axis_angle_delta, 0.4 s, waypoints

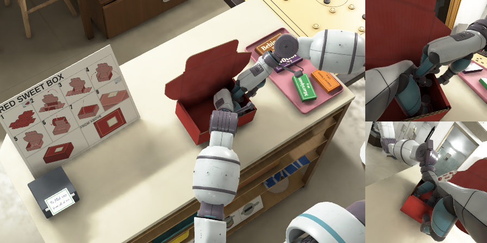R 704 -87 44, 5 27 -96, 4 96 27, 1, tips 24 41 133, 28 68 133, 9 57 78. L 700 -77 12, -5 -59 -80, -100 6 2, 16, tips 24 -33 133, 25 -85 137, 9 -54 93. Base. Camera -32 662 1627, 42 -29 -86, -55 -84 1

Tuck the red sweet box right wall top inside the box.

right position: -0.5 0.7 -2.6; rotation: 0.72 0.69 -0.01 3.2; gripper: 0.0; thumb: 0.0 0.6 -0.2; index: -0.1 0.1 0.0; middle: 0.0 -0.1 0.1
left position: -0.4 -1.2 -0.2; rotation: -0.28 -0.89 -0.36 1.7; gripper: 1.6; thumb: 0.1 0.1 0.0; index: 0.0 0.0 -0.1; middle: 0.0 0.0 -0.1
base: 0.0 0.0 0.0
